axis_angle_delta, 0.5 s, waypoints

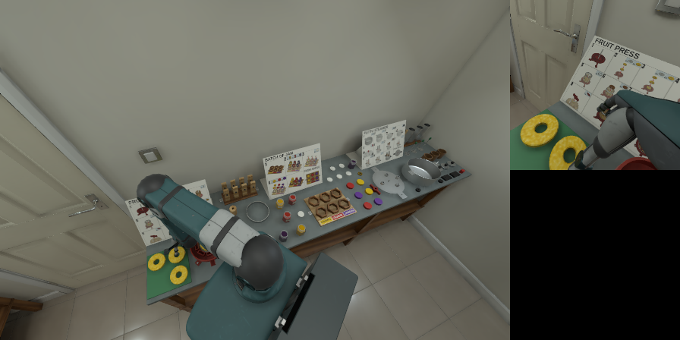R 543 72 134, 15 36 -92, 92 -38 1, 72, tips 15 -12 123, 15 105 124, 7 44 74. Base. Head -53 49. Camera -13 111 1125, 40 -53 -75, -80 -60 0

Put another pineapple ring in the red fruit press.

position: 5.4 11.3 -8.4; rotation: 0.01 0.02 1.00 10.6; gripper: 7.1; thumb: 0.0 0.0 0.0; index: 0.0 0.0 0.0; middle: 0.0 0.0 -0.1
base: 0.0 0.0 0.0
head: 0.1 0.0
